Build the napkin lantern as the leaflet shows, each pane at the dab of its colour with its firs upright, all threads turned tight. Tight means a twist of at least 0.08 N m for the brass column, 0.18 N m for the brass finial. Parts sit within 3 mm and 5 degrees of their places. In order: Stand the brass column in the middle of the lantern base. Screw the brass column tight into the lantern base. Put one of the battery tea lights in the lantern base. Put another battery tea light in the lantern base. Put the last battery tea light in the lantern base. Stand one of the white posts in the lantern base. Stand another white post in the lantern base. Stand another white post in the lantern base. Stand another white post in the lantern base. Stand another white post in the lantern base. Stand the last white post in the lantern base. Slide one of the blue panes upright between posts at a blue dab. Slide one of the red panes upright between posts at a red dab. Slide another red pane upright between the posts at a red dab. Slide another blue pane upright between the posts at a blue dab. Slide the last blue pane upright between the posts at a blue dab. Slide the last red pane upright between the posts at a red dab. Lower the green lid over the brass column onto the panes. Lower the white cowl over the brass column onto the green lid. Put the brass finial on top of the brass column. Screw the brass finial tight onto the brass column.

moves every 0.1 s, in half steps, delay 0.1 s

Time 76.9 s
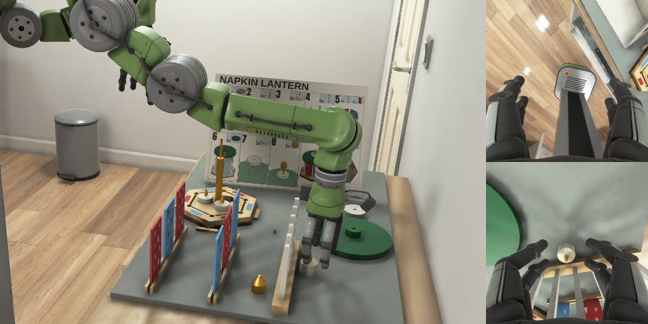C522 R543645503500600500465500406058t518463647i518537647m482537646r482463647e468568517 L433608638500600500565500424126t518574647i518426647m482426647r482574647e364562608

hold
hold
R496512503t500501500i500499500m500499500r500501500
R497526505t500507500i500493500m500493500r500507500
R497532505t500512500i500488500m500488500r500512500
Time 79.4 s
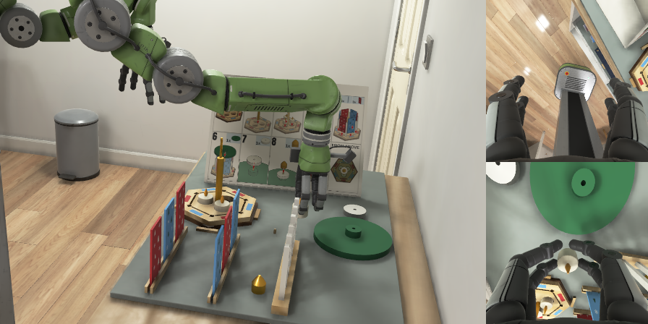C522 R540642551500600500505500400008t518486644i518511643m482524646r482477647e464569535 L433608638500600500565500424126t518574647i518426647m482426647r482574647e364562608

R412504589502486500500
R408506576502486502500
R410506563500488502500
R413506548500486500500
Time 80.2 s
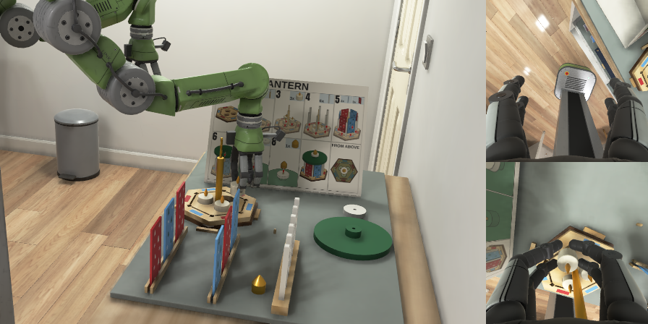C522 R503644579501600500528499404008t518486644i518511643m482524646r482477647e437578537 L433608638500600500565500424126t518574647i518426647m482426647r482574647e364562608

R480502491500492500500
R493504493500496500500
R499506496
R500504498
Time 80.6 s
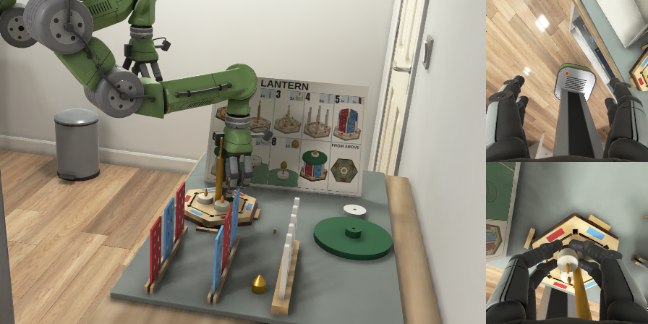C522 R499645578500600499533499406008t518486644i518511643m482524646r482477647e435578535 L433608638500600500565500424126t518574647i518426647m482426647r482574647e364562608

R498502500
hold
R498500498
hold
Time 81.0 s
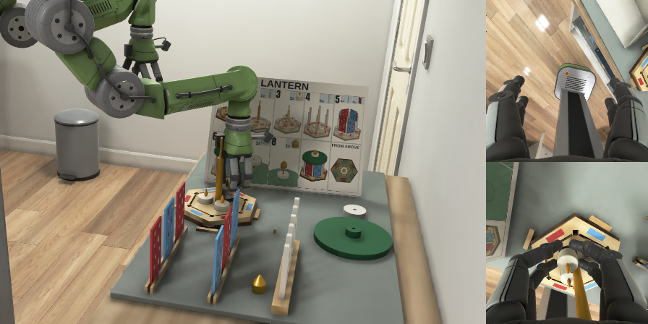C522 R499646578500600500533499406008t518486644i518511643m482524646r482477647e435578536 L433608638500600500565500424126t518574647i518426647m482426647r482574647e364562608

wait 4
R500498498
hold
R500500498
hold
hold
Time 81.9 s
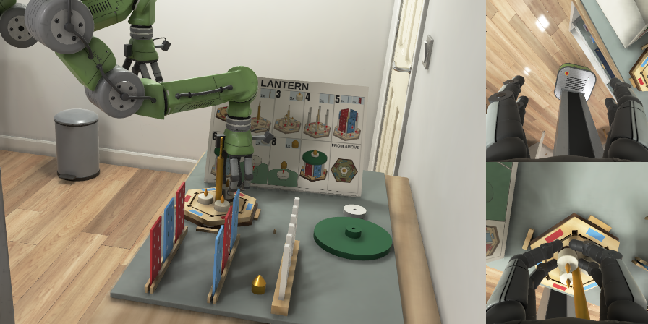C522 R499646578500600500533499406008t518486644i518511643m482524646r482477647e435578535 L433608638500600500565500424126t518574647i518426647m482426647r482574647e364562608

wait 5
R498502498
R496506499
R496508501
R498510500
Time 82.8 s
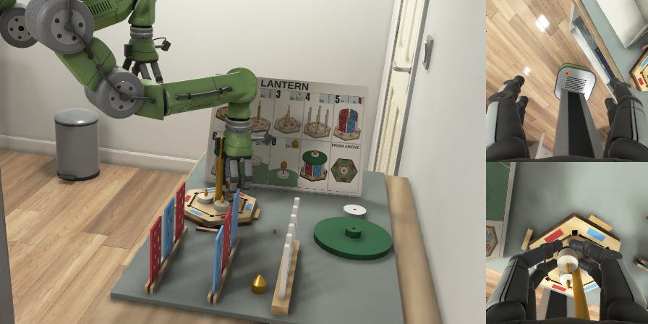C522 R499647578500600499533499406008t518486644i518511643m482524646r482477647e435579535 L433608638500600500565500424126t518574647i518426647m482426647r482574647e364562608

R498510498
R500510498
R500510500
R498510500
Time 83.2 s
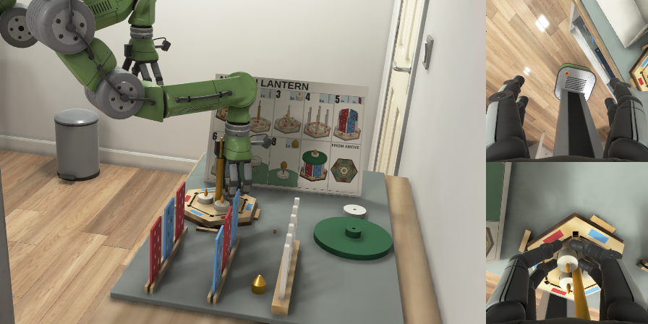C522 R499650578500600499533499406008t518486644i518511643m482524646r482477647e435579535 L433608638500600500565500424126t518574647i518426647m482426647r482574647e364562608

hold
hold
hold
hold
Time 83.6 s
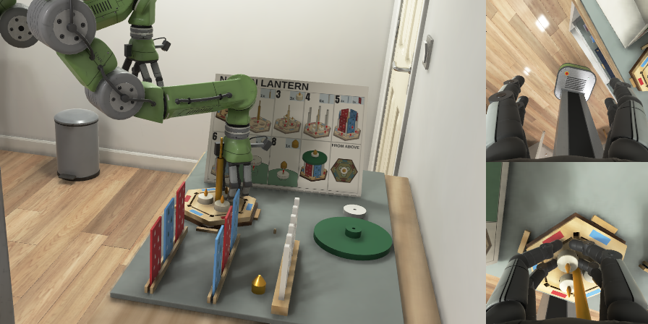C522 R499651578500600499533499406008t518486644i518511643m482524646r482477647e435579536 L433608638500600500565500424126t518574647i518426647m482426647r482574647e364562608

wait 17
Rt500499500i500501500m500488496r500513496
Rt500493501i500508502m500495498r500505498
Rt500484503i500518504m500505500r500494500
Rt500482502i500521503m500509500r500489500
Ri500516502m500510500r500489500
Rt500494500m500506500
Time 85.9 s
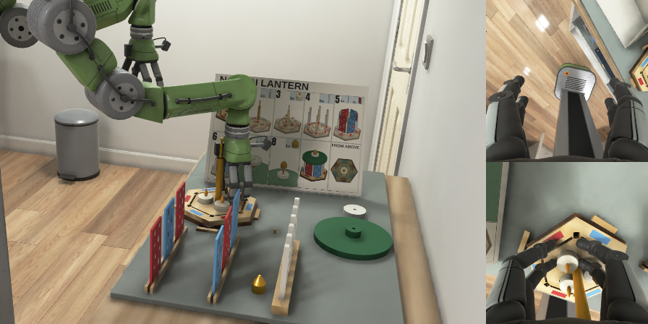C522 R499651578500600500533499406042t518470646i518528646m482530646r482470647e435579536 L433608638500600500565500424126t518574647i518426647m482426647r482574647e364562608

Rr500497500
hold
hold
R498494498
R500488498
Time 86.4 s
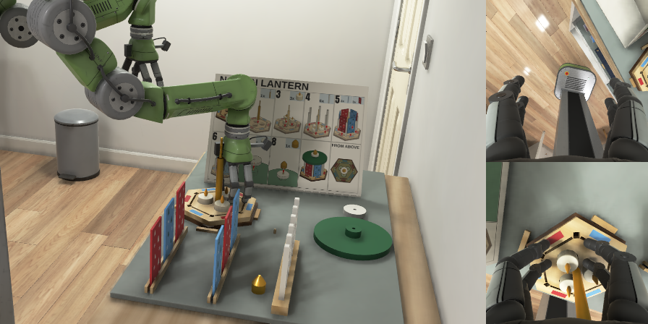C522 R499651578500600499533499406051t518467646i518534647m482534646r482466646e435579535 L433608638500600500565500424126t518574647i518426647m482426647r482574647e364562608

R500476500500502500500
R506464499500514500500
R521456490500536500500
R537454477500558500500
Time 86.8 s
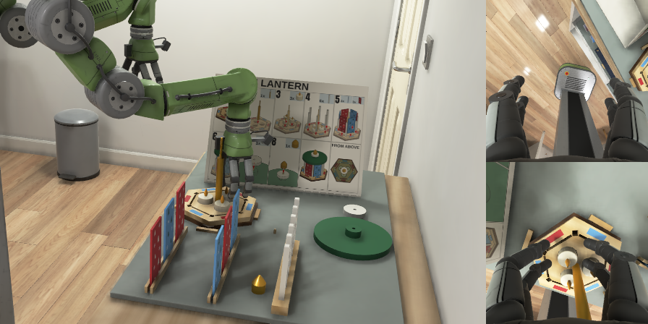C522 R500645577500600500526500403051t518467646i518534647m482534646r482466646e436578536 L433608638500600500565500424126t518574647i518426647m482426647r482574647e364562608

R546450461500574500500
R551448444500584500500
R552448428500588500500
R552450417500590500500
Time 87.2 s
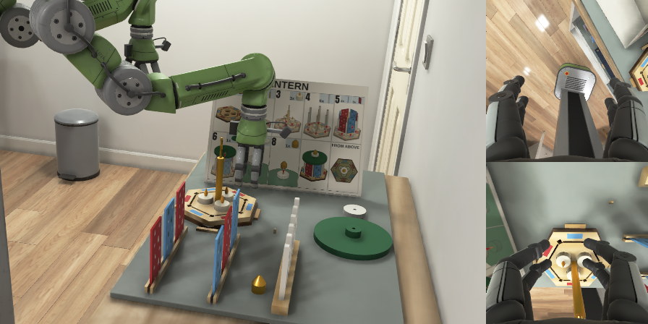C522 R511634568500600500469500405051t518467646i518534647m482534646r482466646e441576535 L433608638500600500565500424126t518574647i518426647m482426647r482574647e364562608

R551452410500590500500
R550456408498590500500
R550462408498590500500
R547472410498588500500
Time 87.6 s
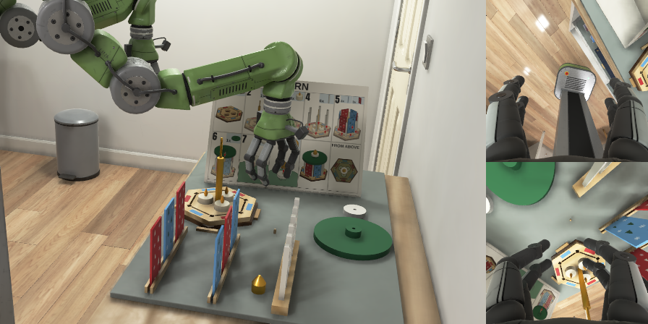C522 R520625551500600501421500438051t518467646i518534647m482534646r482466646e446574532 L433608638500600500565500424126t518574647i518426647m482426647r482574647e364562608

R540482418498582500500
R534492429498572500500
R527506444498560498500
R516516463498546498500
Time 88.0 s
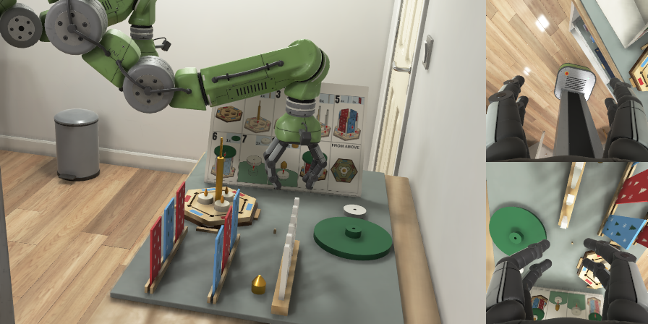C522 R530621533500600500400500495051t518467646i518534647m482534646r482466646e454572528 L433608638500600500565500424126t518574647i518426647m482426647r482574647e364562608

R505522485500526498500
R500520498500510500500
R496510503
hold
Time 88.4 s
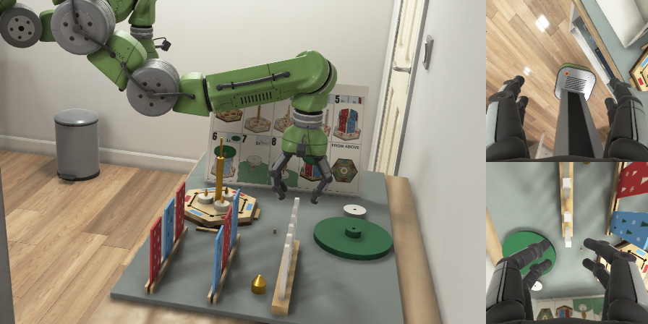C522 R532626528499600500402499519051t518467646i518534647m482534646r482466646e456573526 L433608638500600500565500424126t518574647i518426647m482426647r482574647e364562608

R496498501500500498500
hold
hold
R498508500t500504500i500496500m500496500r500504500
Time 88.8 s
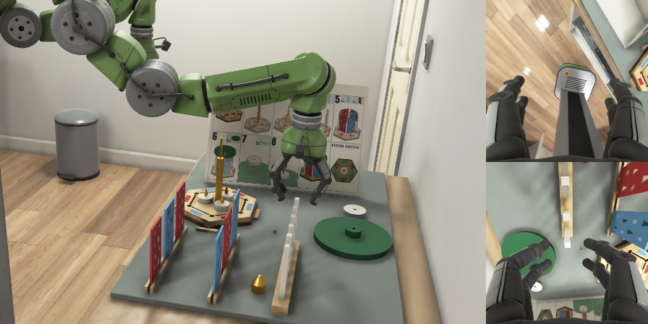C522 R532626528500600500402500519051t518467646i518534647m482534646r482466646e455573526 L433608638500600500565500424126t518574647i518426647m482426647r482574647e364562608

R496514503i500495500r500505500
R496510503t500504500i500495500m500496500
Rt500504500i500495500m500496500r500505500
Rt500504500i500495500m500496500r500505500
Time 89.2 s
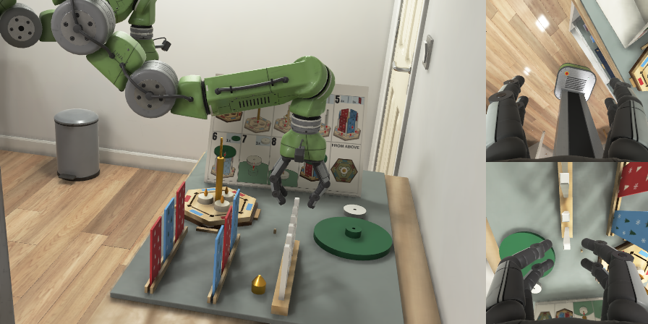C522 R532628529500600500402500519042t518471646i518529647m482530646r482470647e455574526 L433608638500600500565500424126t518574647i518426647m482426647r482574647e364562608

Rt500504500i500495500m500496500r500505500
Rt500504500i500495500m500496500r500505500
Rt500504500i500495500m500496500r500505500
Rt500504500i500495500m500496500r500505500
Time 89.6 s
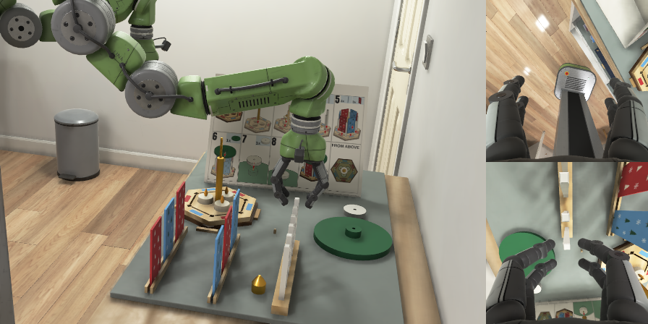C522 R532628529500600500402500519033t518475646i518524647m482526646r482475646e455574526 L433608638500600500565500424126t518574647i518426647m482426647r482574647e364562608

Rt500504500i500495500m500496500r500505500
Rt500504500i500495500m500496500r500505500
Rt500504500i500495500m500496500r500505500
Rt500504500i500495500m500496500r500505500
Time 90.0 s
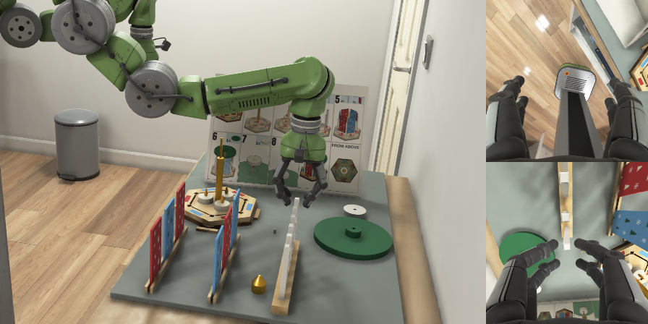C522 R532628529500600500402500518022t518480646i518518647m482521646r482481646e455574526 L433608638500600500565500424126t518574647i518426647m482426647r482574647e364562608

Rt500504500i500495500m500496500r500505500
Rt500504500i500495500m500496500r500505500
Rt500504500i500495500m500496500r500505500
Rt500504501i500495500m500496501r500505500
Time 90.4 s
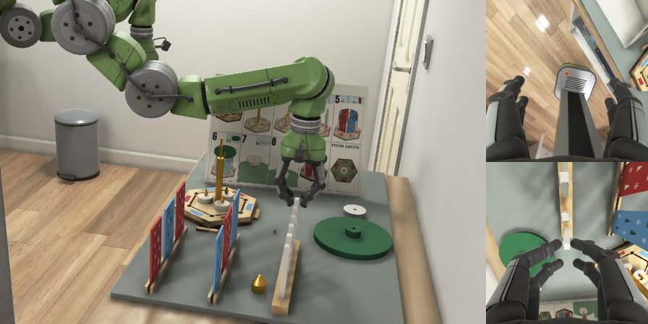C522 R532628529500600500402500518011t518485646i518513647m482517646r482487647e455574526 L433608638500600500565500424126t518574647i518426647m482426647r482574647e364562608

Rt500504501i500495500m500496501r500505500
Rt500499500i500500499m500495500r500505500
R498496500i500500499m500494500r500505500
R498478498m500494500
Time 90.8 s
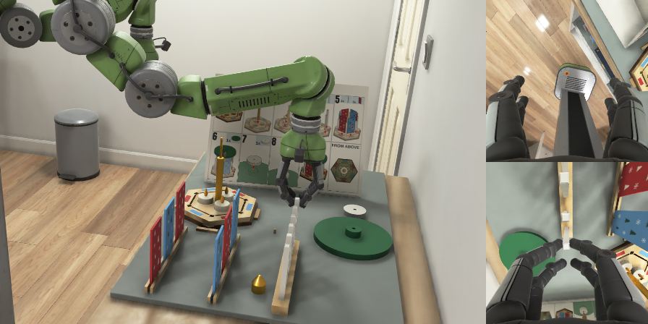C522 R532628529500600500402500518008t518487647i518511647m482511647r482493647e455574526 L433608638500600500565500424126t518574647i518426647m482426647r482574647e364562608

R498454498m500495500
R496436503t500504499i500495498m500495498r500505498
R491426516500502500500t500511495i500485493m500486492r500515492
R473432552500506502500t500517492i500476488m500477486r500524486
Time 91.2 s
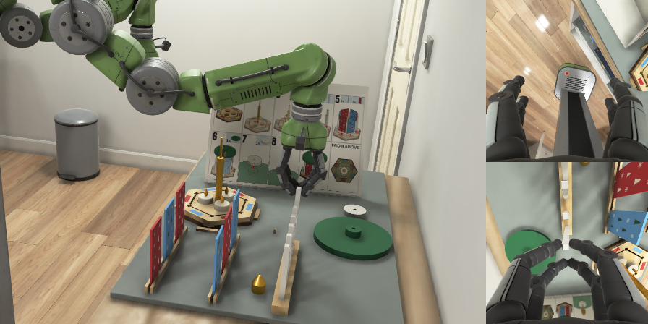C522 R532618529501600500402501519007t518487647i518510646m482507647r482495647e456571527 L433608638500600500565500424126t518574647i518426647m482426647r482574647e364562608

R457446587500510502500t500518491i500475486m500475485r500526484
R443462612500514500500t500517492m500476486r500525485
R434474622500518500500i500476487
R429486623500520502500
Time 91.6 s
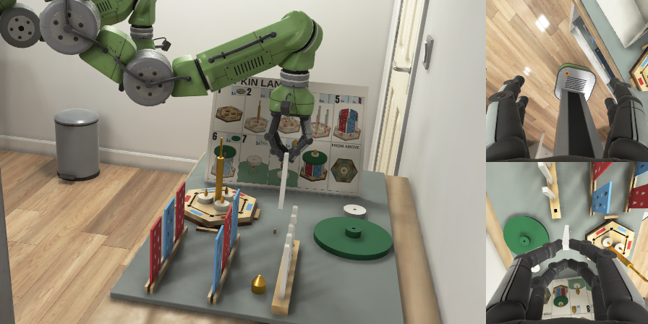C522 R524608545501600500403501525004t518489646i518509646m482506646r482496646e451569531 L433608638500600500565500424126t518574647i518426647m482426647r482574647e364562608

R424496619500520502500
R417506613500522502500
R409514606502526502500
R403526591502528502500
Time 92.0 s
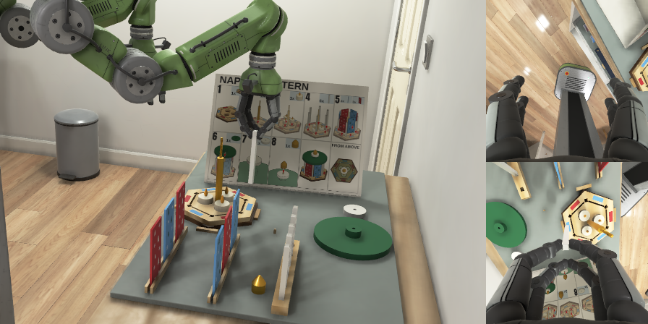C522 R506607574501600499409501542004t518489646i518509646m482506646r482496646e441572539 L433608638500600500565500424126t518574647i518426647m482426647r482574647e364562608

R399536571502528502500
R404542542502526502500
R414546518500524502500
R438536497500518502500
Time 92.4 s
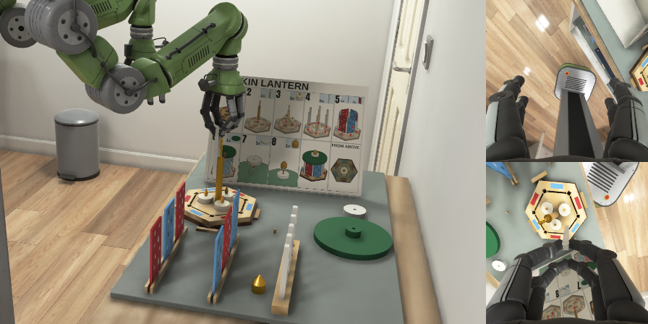C522 R485615587501600500420501559004t518489646i518509646m482506646r482496646e431580537 L433608638500600500565500424126t518574647i518426647m482426647r482574647e364562608

R467524486502510502500
R486516488
R495512495
R500506500
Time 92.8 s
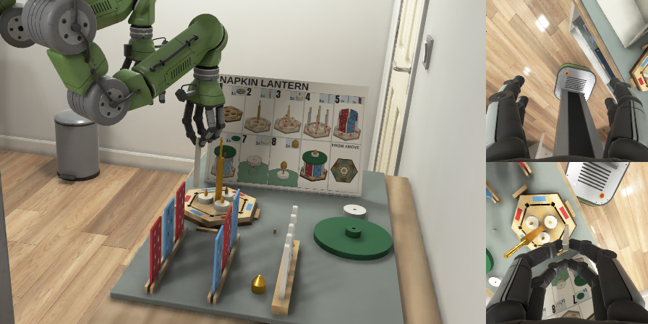C522 R479620585500600500424500565004t518489646i518509646m482506646r482496646e428582533 L433608638500600500565500424126t518574647i518426647m482426647r482574647e364562608

R500506500
R498504498
R498502498
R498502498
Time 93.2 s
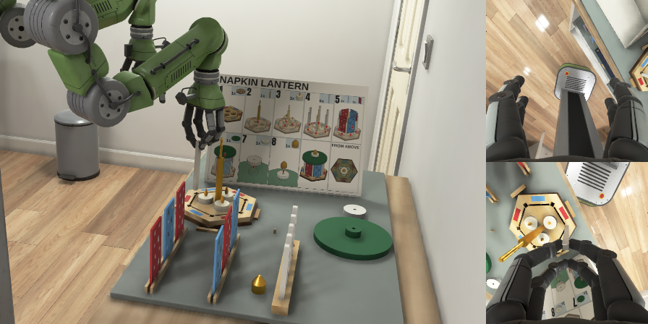C522 R479621585500600500424500565004t518489646i518509646m482506646r482496646e427583533 L433608638500600500565500424126t518574647i518426647m482426647r482574647e364562608

hold
hold
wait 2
R500502498
R502506498
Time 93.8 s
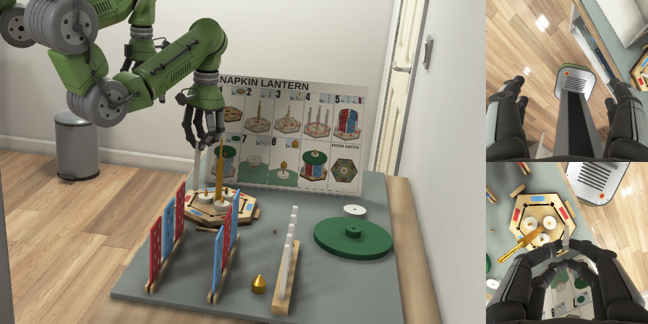C522 R479622585500600500424500564004t518489646i518509646m482506646r482496646e427583533 L433608638500600500565500424126t518574647i518426647m482426647r482574647e364562608

R502508500500498500500
R502508500
R500510498
R498512498
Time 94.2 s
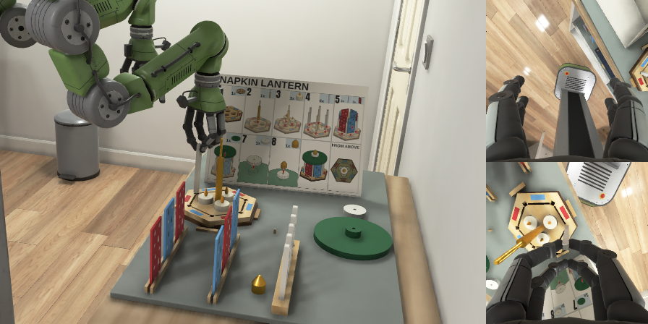C522 R480624585500600500423500564004t518489646i518509646m482506646r482496646e427584533 L433608638500600500565500424126t518574647i518426647m482426647r482574647e364562608

R498510500
R498510498500500498500
R498508498
R500504498
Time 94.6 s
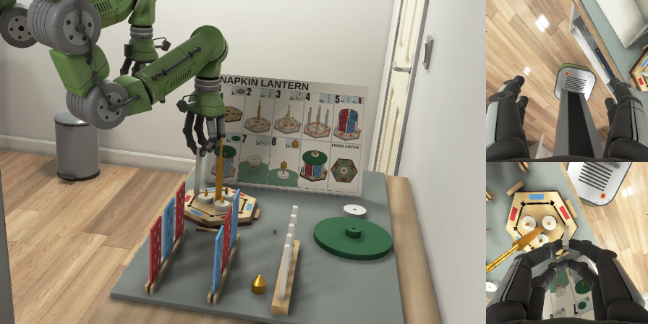C522 R479626585500600500423500564004t518489646i518509646m482506646r482496646e427584533 L433608638500600500565500424126t518574647i518426647m482426647r482574647e364562608

hold
R498500498
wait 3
Rt500509496i500487494m500487494r500513493
Rt500499500i500499500m500499500r500501500
Ri500501500m500501500r500499500
Rt500499500i500501500m500501500r500499500
Rt500499500i500502500m500502500r500498500
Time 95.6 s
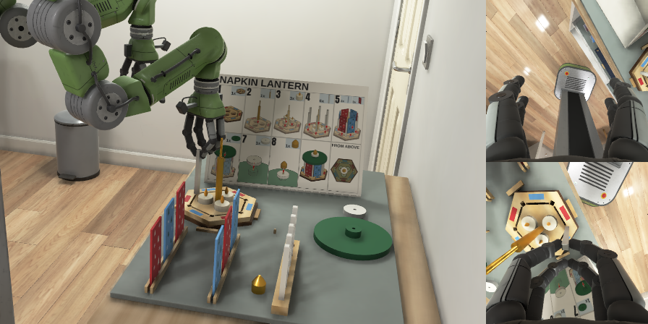C522 R479627585500600500423500564008t518486646i518511646m482509646r482494647e427584533 L433608638500600500565500424126t518574647i518426647m482426647r482574647e364562608

Rt500498500i500502500
Rt500493500i500507500m500508500r500490500
Rm500508500r500489500
Rt500497500m500507500r500490500
Rt500501500m500504500
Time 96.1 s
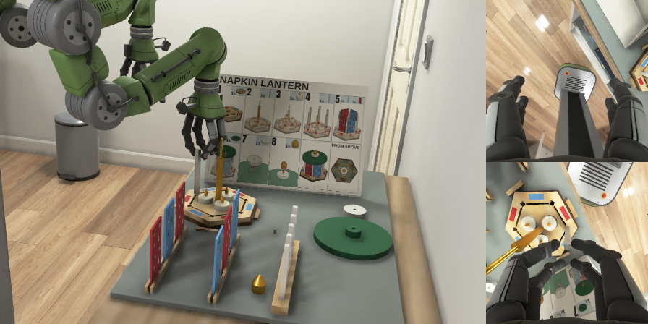C522 R479627585500600500423500564020t518480646i518517646m482515646r482485647e427584533 L433608638500600500565500424126t518574647i518426647m482426647r482574647e364562608

hold
R498494498
R498486498
R498474498
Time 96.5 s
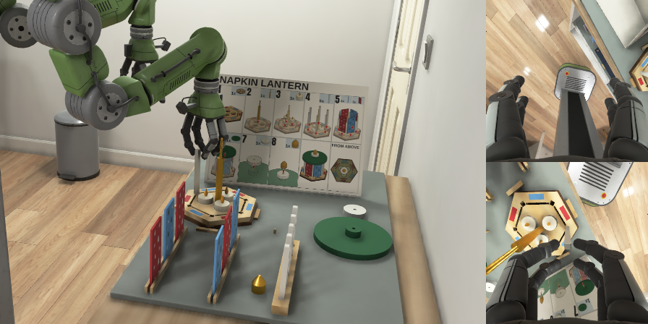C522 R479626585500600500423500564020t518482646i518518646m482518647r482482647e427584533 L433608638500600500565500424126t518574647i518426647m482426647r482574647e364562608

R511462502500496500500
R531450505500486500500
R560448493500478500500
R584454471500476500500
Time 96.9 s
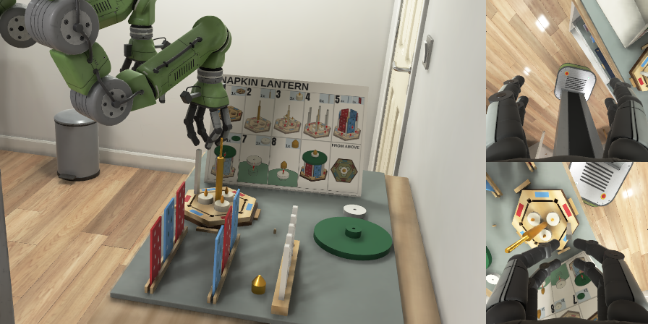C522 R482619586500600500420500560020t518482646i518518646m482518647r482482647e430582535 L433608638500600500565500424126t518574647i518426647m482426647r482574647e364562608

R598462446500474500500
R602472423500472500500
R597480407500472500500
R591488398500474498500
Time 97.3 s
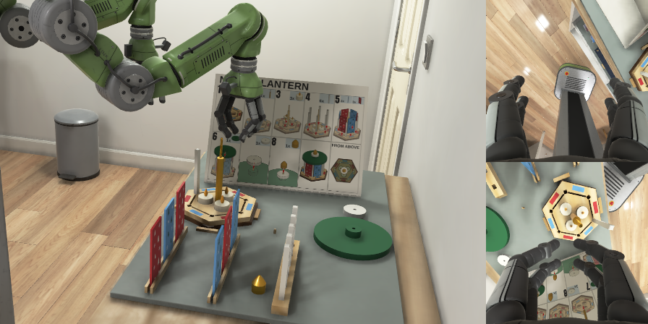C522 R503611575499600500410499544020t518482646i518518646m482518647r482482647e441575538 L433608638500600500565500424126t518574647i518426647m482426647r482574647e364562608

R584496391497476496500
R577504387498478498500
R568512382500480498500
R558520382500482498500
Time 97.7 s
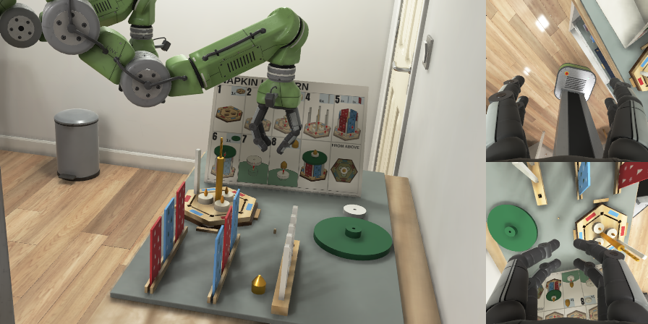C522 R521610552499600500404499527020t518482646i518518646m482518647r482482647e451571534 L433608638500600500565500424126t518574647i518426647m482426647r482574647e364562608

R545528386498488498500
R528536393497492496500
R509544413
R492550434500500498500
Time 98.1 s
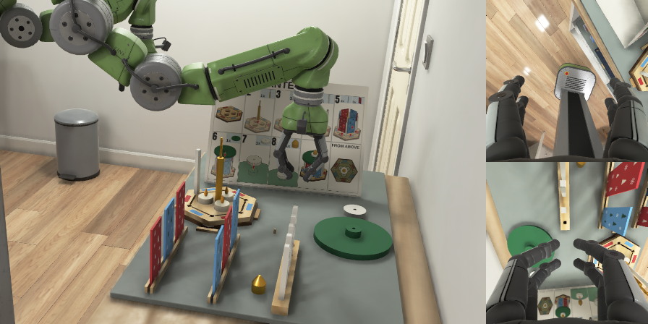C522 R532617525499600500401499517020t518482646i518518646m482518647r482482647e457572525 L433608638500600500565500424126t518574647i518426647m482426647r482574647e364562608

R487544462500502498500
R487534486498504498500
R494520499
R496508503
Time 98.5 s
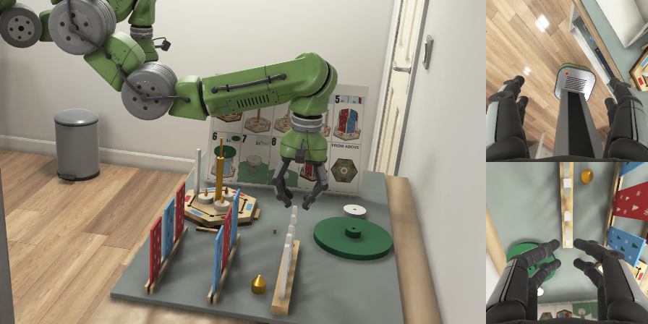C522 R530626518500600500402500518020t518482646i518518646m482518647r482482647e454574523 L433608638500600500565500424126t518574647i518426647m482426647r482574647e364562608

R498500502
hold
hold
hold
hold
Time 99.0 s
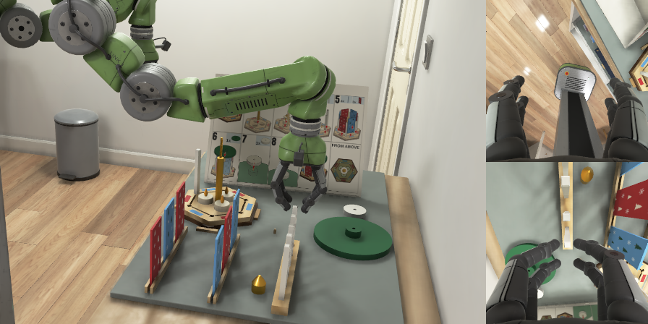C522 R530626519500600500402500518020t518482646i518518646m482518647r482482647e454575523 L433608638500600500565500424126t518574647i518426647m482426647r482574647e364562608

R496498501
hold
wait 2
R498506502t500504500i500496500m500495500r500505500
R498512502
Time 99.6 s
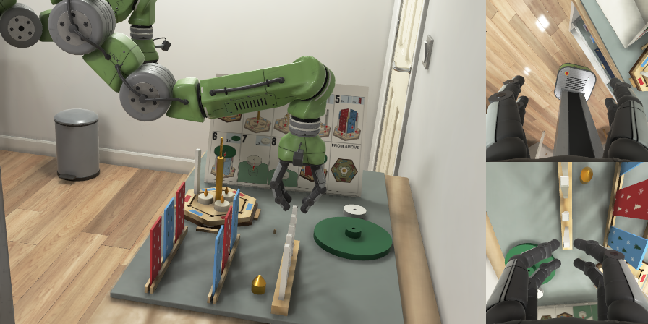C522 R530626519500600500402500518020t518482646i518518646m482518647r482482647e454575523 L433608638500600500565500424126t518574647i518426647m482426647r482574647e364562608

Rt500504500m500495500r500505500
R496502501t500504500i500496500m500495500r500505500
Rt500504500i500496500m500495500r500505500
Rt500504500i500496500m500495500r500505500
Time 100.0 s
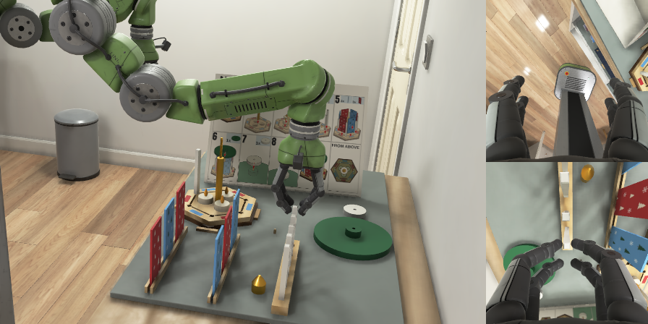C522 R530628519500600500402500518010t518487646i518513646m482512647r482488647e454575524 L433608638500600500565500424126t518574647i518426647m482426647r482574647e364562608

Rt500502500i500499500m500495500r500505500
Rt500499500i500501500m500495500r500505500
Rt500503499i500494498m500495498r500505498
R498496500t500510496i500484494m500487493r500513493
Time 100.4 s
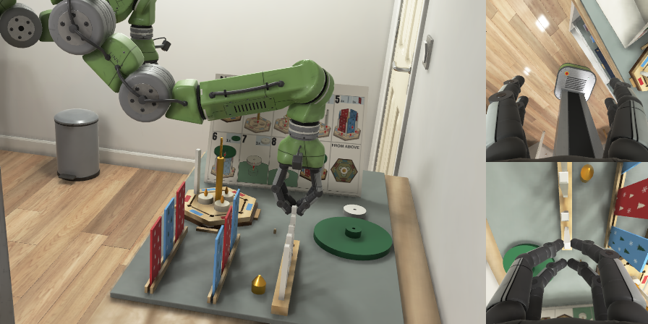C522 R530628519500600500402500518008t518488647i518513647m482507647r482493647e454575524 L433608638500600500565500424126t518574647i518426647m482426647r482574647e364562608

R498486498t500517492i500476488m500478487r500522487
R498468498t500518491i500475487m500477486r500523486
R496440503500498500500t500518491i500475487
R494416509500494500500r500523487
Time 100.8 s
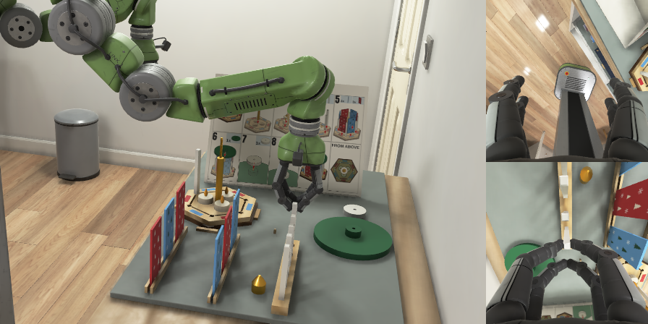C522 R530624519500600500402500518004t518490646i518510646m482505645r482495645e454573524 L433608638500600500565500424126t518574647i518426647m482426647r482574647e364562608

R488400524500492500500
R482394538500490500500
R478394547500488502500
R477398551500486502500
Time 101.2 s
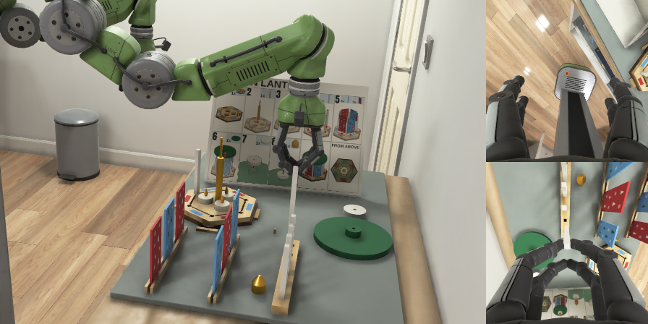C522 R528605523501600500401501513004t518490646i518510646m482505645r482495645e454567525 L433608638500600500565500424126t518574647i518426647m482426647r482574647e364562608

R477408551500488502500
R477424543500490502500
R483450528
R490474514502496500500e491462504 Le500502500
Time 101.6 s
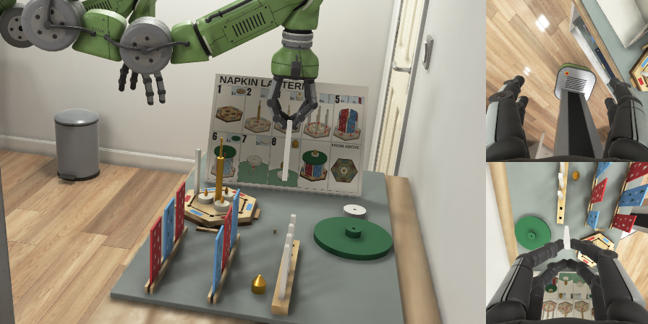C522 R523584534500600499400500504004t518490646i518510646m482505645r482495645e451549528 L433608638500600500565500424126t518574647i518426647m482426647r482574647e364562608

R497490507
hold
R498500500500500502500
hold
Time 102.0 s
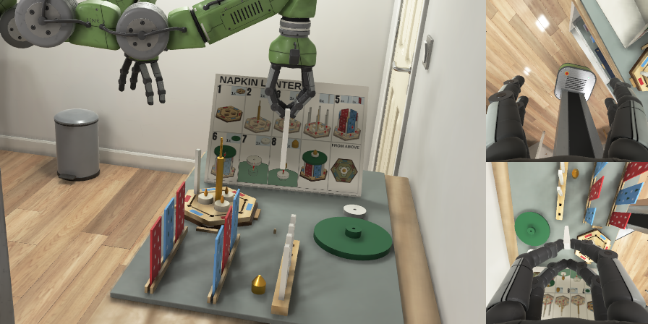C522 R523583536500600500400500503004t518490646i518510646m482505645r482495645e451546528 L433608638500600500565500424126t518574647i518426647m482426647r482574647e364562608

hold
B499501500
B492503500
B478507500
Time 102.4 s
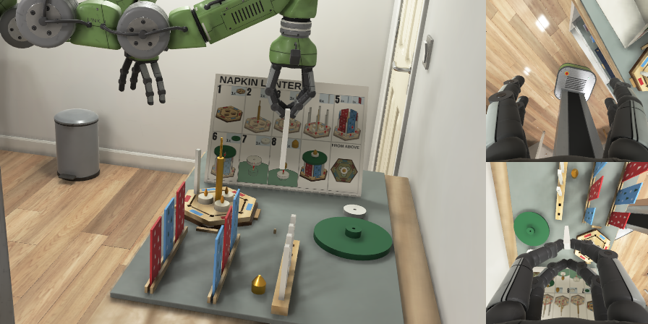C522 R523583536500600500400500503004t518490646i518510646m482505645r482495645e449546528 L433608638500600500565500424126t518574647i518426647m482426647r482574647e363562608

R491496497500500498500 B463512500
B453516500
B449518500
B451517501
